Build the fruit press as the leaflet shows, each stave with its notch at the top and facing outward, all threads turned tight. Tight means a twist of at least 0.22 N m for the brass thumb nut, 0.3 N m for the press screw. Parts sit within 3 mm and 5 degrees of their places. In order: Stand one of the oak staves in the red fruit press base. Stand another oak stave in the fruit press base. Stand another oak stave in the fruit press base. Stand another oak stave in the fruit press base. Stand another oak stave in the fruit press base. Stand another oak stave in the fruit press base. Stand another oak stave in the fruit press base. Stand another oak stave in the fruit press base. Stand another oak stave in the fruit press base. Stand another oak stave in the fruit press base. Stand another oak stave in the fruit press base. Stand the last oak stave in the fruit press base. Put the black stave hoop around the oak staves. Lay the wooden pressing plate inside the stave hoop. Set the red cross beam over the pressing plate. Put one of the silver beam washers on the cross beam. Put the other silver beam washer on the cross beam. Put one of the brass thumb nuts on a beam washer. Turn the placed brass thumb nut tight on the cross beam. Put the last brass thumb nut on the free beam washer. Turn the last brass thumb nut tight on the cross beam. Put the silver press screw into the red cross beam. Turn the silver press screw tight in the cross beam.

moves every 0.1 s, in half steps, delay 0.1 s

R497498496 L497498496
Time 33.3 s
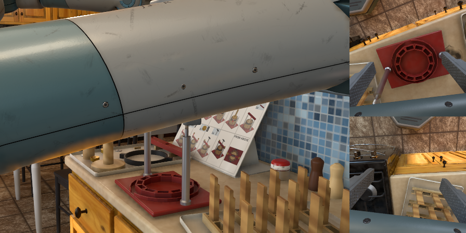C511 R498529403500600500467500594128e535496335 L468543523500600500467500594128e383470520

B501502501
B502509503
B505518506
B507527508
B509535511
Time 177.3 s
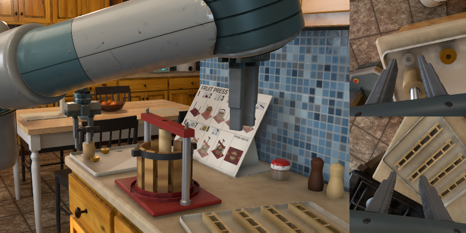C511 R531542446500600500558500581044e517491363 L411603632500600500589500546040e329517616

hold
L502522498
L503544495
L501550496
L501538496
hold
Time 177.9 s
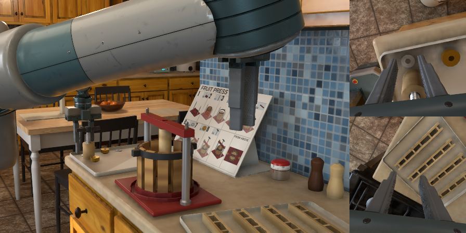C511 R531543446500600500558500581044e517491363 L411610631500600500589500546040e331518617

hold
hold
hold
hold
hold
L498500498500500500483
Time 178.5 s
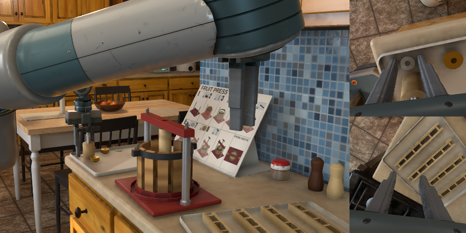C511 R531543446500600500558500581044e517491363 L411610631500600500589500546040e331518617

hold
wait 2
L498492498500500500494
L500458498
L500416498
L501372496
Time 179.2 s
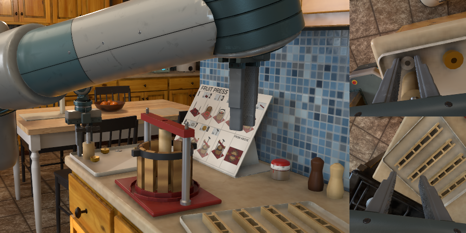C511 R531543446500600500558500581044e517491363 L411608631500600500589500546027e330518616

L501344494
L505330493
L511324492e513462502
L516324489
L524324484
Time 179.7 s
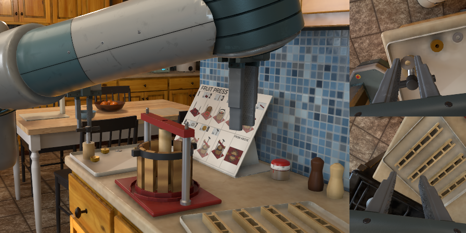C511 R531542446500600500558500581044e517491363 L413575630500600500589499547027e329512616

L536330475
L551340465
L570370449e588442515
L586402432
L600442410
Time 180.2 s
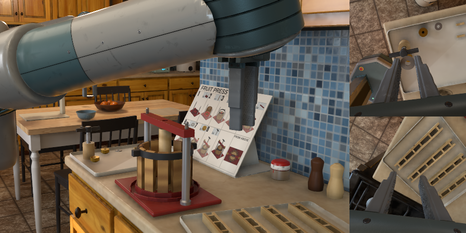C511 R531543446500600500558500581044e517491363 L424547624500600500589500546027e342502619

L609472390
L610492372
L606498360e620466500
L597494354e621464493
L590490349e624462487
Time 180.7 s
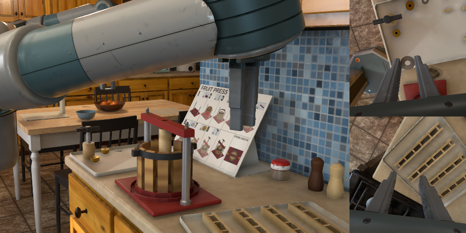C511 R531542446500600500558500581044e517491363 L445543600499600501589500546027e364495619

L585486345e630458478
L583484344e633458471
L580482342e636458462
L580482342e640458452
L583482344e642460443
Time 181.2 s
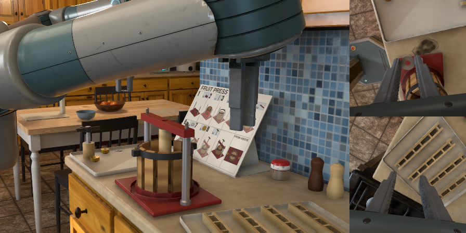C511 R531543445500600500558500581044e517491363 L460541573499600501589500546027e390486614

L583484346e643462433
L587488347e643466423
L588492349e641472413
L594498352e638478405
L597502354e635486398
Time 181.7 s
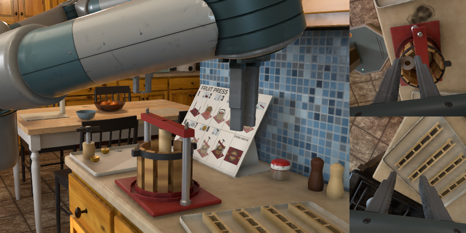C511 R531543445500600500558500581044e517491363 L477538543499600501589500546027e418479598

L599508357e629492391
L600514359e624500383
L603524365e617510380
L598534374e608522382
L582546397e587530402
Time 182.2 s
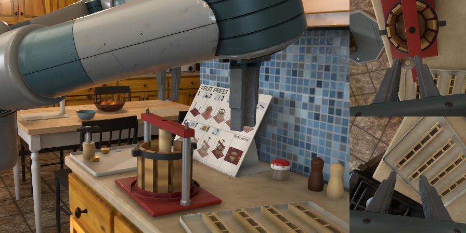C511 R531543445500600500558500581044e517491363 L499542513499600500589501546027e442478576

L560554425e563534428
L535542457
hold
hold
hold
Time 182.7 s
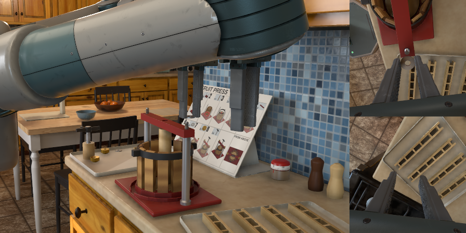C511 R531543445500600500558500581044e517490363 L508549504500600500589500546027e450482566

hold
hold
L488504514
L482508527
L481512530
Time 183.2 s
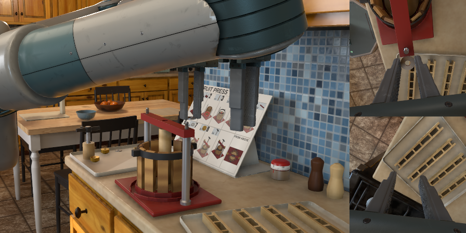C511 R531543445500600500558500581044e517491363 L507549504500600500589500546027e449483568

L485512521
L491516510
L496518503
L498522500
L498524500
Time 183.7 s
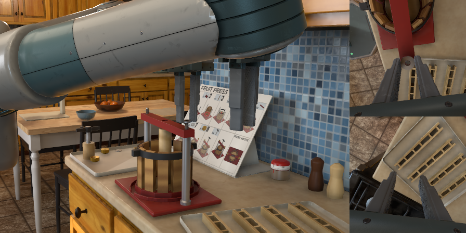C511 R531543445500600500558500581044e517491363 L506553507500600500589500546027e449485570

L496522501
L496518501
hold
hold
hold
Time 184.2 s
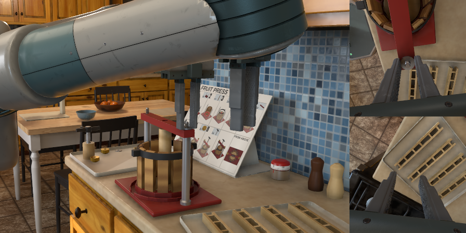C511 R531543445500600500558500581044e517491363 L506556507500600500589500546027e449487571

hold
hold
L496500501500500500515
L496500501500500500509
hold
hold
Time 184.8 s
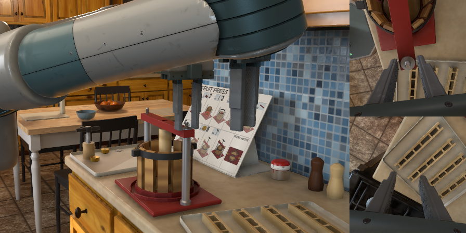C511 R531543445500600500558500581044e517491363 L506557507500600500589500546036e449487571

L496480503500500500504
L495448505
L486424523e479460510
L472414551e459456533
L454426589e438464563
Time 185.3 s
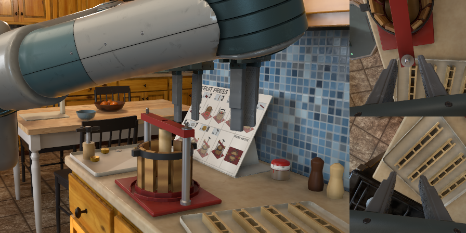C511 R531543445500600500558500581044e517490363 L504546511500600500589500546040e446482572

L438444624e418480589
L428466648e403496606
L422484660e391510612
L420502662500500500500e387522609
L420516662e384534603
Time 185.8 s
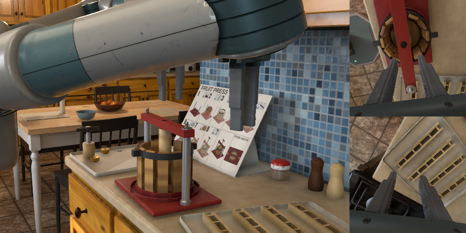C511 R531543445500600500558500581044e517491363 L492541537500600500589500546040e427480592

L422528660e382540595
L422536660e383544585
L424544657e381548577
L424554657e382554569
L425562655500502502500e385556560
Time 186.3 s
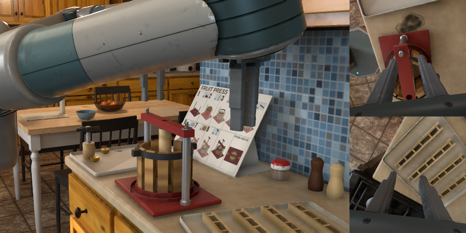C511 R531543445500600500558500581044e517491363 L476550571500600500589500546040e403489610

L425566653e387558552
L426570651e392556543
L428574650e395556536
L430576650502500500500e403554529
L430578648e410550521
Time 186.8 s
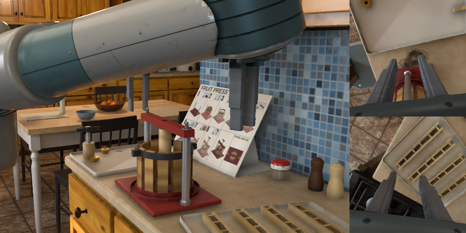C511 R531542445500600500558500581044e517491363 L463564601500600499589500545040e381500619

L430580648e418546516
L432580648
L434582647502502500500
L434586645
L435592641
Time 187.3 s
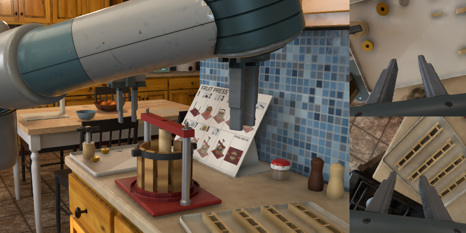C511 R531542446500600500558500581044e517491363 L452579627500600499589501545040e366509621

L438600636e470540501
L447608619e486536500
L457612595e500538500
L472596562
L485562533
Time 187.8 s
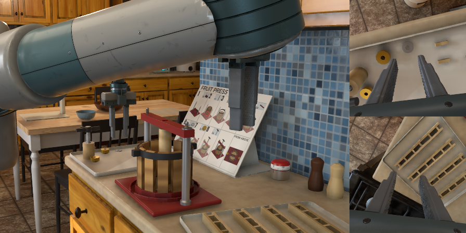C511 R531543446500600500558500581044e517491363 L442599649500600499589501545040e363516621

hold
hold
hold
hold
hold
